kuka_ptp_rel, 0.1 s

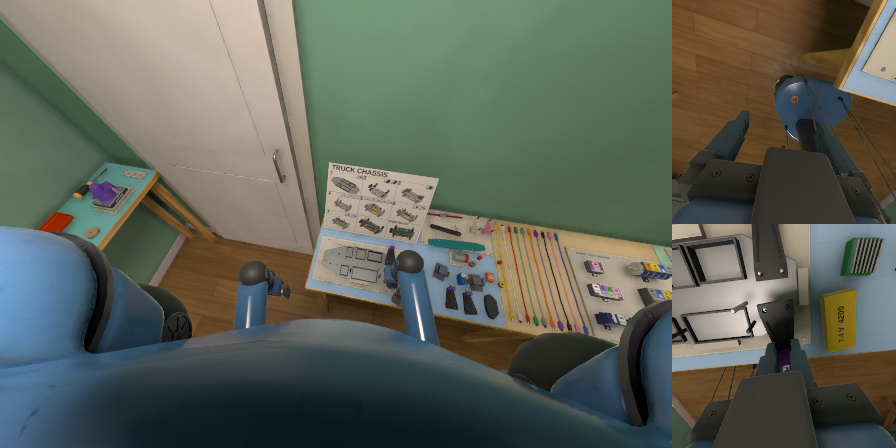R joints -8 -15 109 0 -94 9, 341 -179 886, 0 0 -100, -2 -100 0, 21. L joints 11 -29 122 0 -93 -11, 255 250 904, 0 0 -100, 0 -100 0, 94. Torso joints 818. Base. Camera 95 8 1727, 49 5 -87, 11 -99 0

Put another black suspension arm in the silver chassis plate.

R: PTP_REL {A1 -0.17, A2 -0.29, A3 -0.46, A4 0.14, A5 0.86, A6 1.10}
R: GRIP(0.0)
L: PTP_REL {A1 0.05, A2 -0.05, A3 0.04, A4 0.01, A5 0.03, A6 -0.05}
